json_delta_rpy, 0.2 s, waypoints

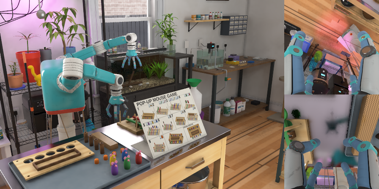R 266 -439 1048, 0 1 -100, -92 40 0, 65, tips 0 -39 123, 40 0 123, 0 39 123, -39 0 123. L 541 95 1226, 0 0 -100, 0 -100 0, 126, tips 0 73 123, 73 0 123, 0 -73 123, -73 0 123. Base. Camera -110 -1872 1625, 33 90 -29, 94 -35 -2

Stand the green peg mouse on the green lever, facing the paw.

{"right": {"position": {"x": -65.6, "y": -63.2, "z": -13.0}, "rotation": {"roll": -0.5, "pitch": 0.1, "yaw": 0.4}, "grip": 0.53, "thumb": {"thumb_x": 0.0, "thumb_y": -0.3, "thumb_z": -0.2}, "index": {"index_x": 0.5, "index_y": 0.0, "index_z": -0.1}, "middle": {"middle_x": 0.0, "middle_y": 1.2, "middle_z": -0.3}, "ring": {"ring_x": -1.0, "ring_y": 0.0, "ring_z": -0.2}}, "left": {"position": {"x": 1.0, "y": 0.1, "z": -0.5}, "rotation": {"roll": -0.1, "pitch": -0.1, "yaw": 0.2}}, "base": {"forward": -0.1, "left": 0.1, "turn_left": -0.1}}
